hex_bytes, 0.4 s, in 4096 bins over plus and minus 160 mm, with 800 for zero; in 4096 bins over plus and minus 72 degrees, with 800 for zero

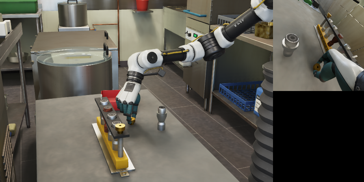R -17 516 1118, 0 100 0, -39 0 -92, 12, tips 15 28 124, 15 64 125, 7 45 63, -11 43 56, -22 42 51. Base. Camera 538, 0 34 94, 100 0 0

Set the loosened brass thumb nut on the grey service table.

80380480E800800800D967F071383E7D790784E800800800800800800800800800800800800
